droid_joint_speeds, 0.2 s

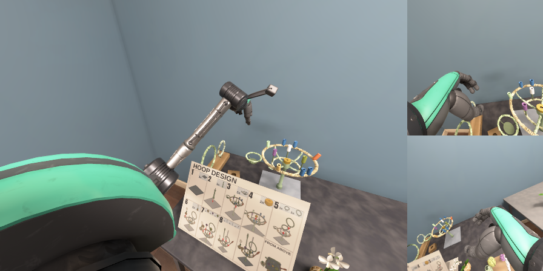R joints 0 63 35 127 93 -66 60, 431 -265 498, 20 81 -55, 97 -23 0, 60, tips 15 9 124, 24 85 125, 7 85 125, -10 40 66, -21 39 60. L joints 40 40 -8 108 16 -86 49, 595 369 415, 42 -2 -91, -75 -57 -34, 36, tips 15 -22 124, 24 -73 125, 7 -72 125, -10 -40 66, -21 -39 59. Torso joints 304. Base. Head 48 28. Camera 91 68 664, 56 66 -50, 74 -67 -5

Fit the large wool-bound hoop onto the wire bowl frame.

[0.00, 0.00, 0.00, 0.00, 0.00, 0.00, 0.00, 0.37, 0.000, 0.000, 0.000, 0.000, 0.000, 0.000, 0.000, 0.000, 0.000, 0.000, 0.000, 0.000, 0.000, 0.000, 0.000, -0.31, 0.03, 0.28, 0.21, -0.26, -0.28, 0.50, 0.63, 0.000, 0.000, 0.000, 0.000, 0.000, 0.000, 0.000, 0.000, 0.000, 0.000, 0.000, 0.000, 0.000, 0.000, 0.000, 0.000, 0.000, 0.000, 0.00, 0.00, 0.00]
